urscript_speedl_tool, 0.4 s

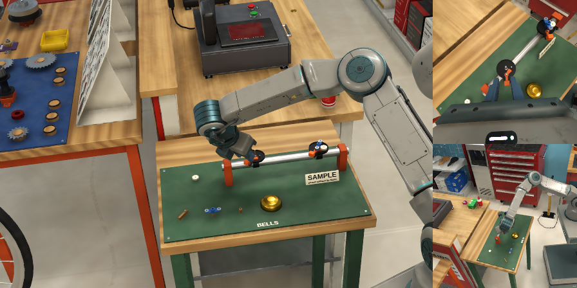R -2 969 1225, 32 84 44, 81 0 -59, 24. Camera 1080, -5 60 80, 100 8 0

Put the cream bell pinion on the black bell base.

speedl(in_tool([-0.111, -0.178, -0.033, 0.58, 0.13, -0.84]), a=5)
rq_move(176)
